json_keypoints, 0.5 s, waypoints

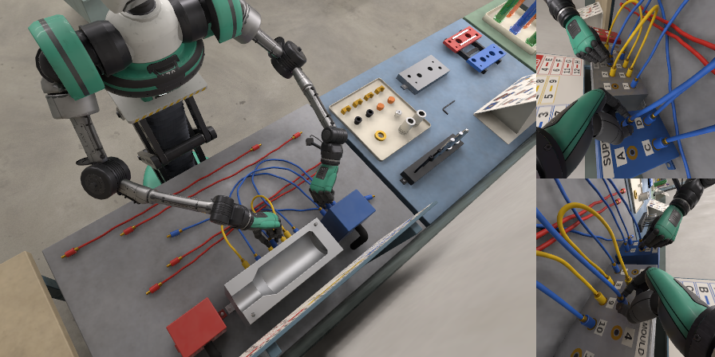R 599 21 115, 63 -2 -77, 3 100 0, 3, tips 17 34 124, 16 60 125, 7 45 63, -10 43 56, -22 41 51. L 599 245 113, 63 9 -77, -14 99 0, 3, tips 13 -34 124, 17 -60 126, 7 -45 63, -10 -43 56, -22 -42 51. Base. Camera 752 -238 1068, -31 35 -89, 60 79 10
{"right": {"points": [522.7, 23.6, 207.8, 598.1, 9.1, 114.9, 598.9, 32.3, 114.8], "thumb": [17.4, 34.0, 124.0], "index": [16.1, 59.8, 125.3], "middle": [6.7, 44.7, 63.0], "ring": [-9.7, 43.0, 56.2], "little": [-21.7, 41.5, 51.1]}, "left": {"points": [523.9, 233.6, 206.2, 597.4, 256.3, 113.4, 600.7, 233.1, 113.3], "thumb": [13.4, -34.0, 124.3], "index": [16.8, -59.7, 125.9], "middle": [6.8, -45.4, 63.5], "ring": [-9.9, -42.9, 56.2], "little": [-21.9, -41.9, 51.3]}, "base": [0.0, 0.0, 0.000]}

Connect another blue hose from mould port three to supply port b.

{"right": {"points": [542.2, 14.0, 209.4, 618.2, 0.6, 117.0, 618.8, 20.6, 116.8], "thumb": [19.4, 67.9, 107.7], "index": [22.7, 26.7, 107.8], "ring": [-9.9, 42.4, 55.7], "little": [-21.3, 41.5, 51.2]}, "left": {"points": [542.3, 240.0, 207.7, 617.0, 260.1, 115.3, 619.6, 240.3, 115.3], "thumb": [19.6, -69.0, 107.5], "index": [22.7, -24.1, 106.6], "middle": [6.8, -45.4, 62.4], "ring": [-10.1, -43.3, 55.4], "little": [-21.5, -41.9, 51.3]}}
